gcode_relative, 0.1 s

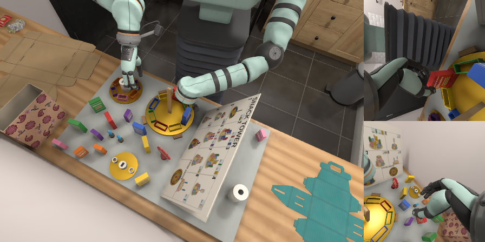R 468 -206 295, 0 12 -99, 100 -10 -1, 38, tips 13 13 105, 20 64 105, 5 64 105. L 342 -88 114, -13 -50 -86, 95 -30 3, 35, tips 13 -15 105, 21 -63 106, 5 -63 106. Base. Camera 831 -9 825, -43 -5 -90, -20 98 4

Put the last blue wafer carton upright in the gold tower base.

T1 G91 G1 X10.4 Y-0.9 Z-22.9 A1.2 B-0.2 C-0.9 S21.9
T2 G91 G1 X0.3 Y5.1 Z20.9 A0.5 B0.1 C2.0 S36.2
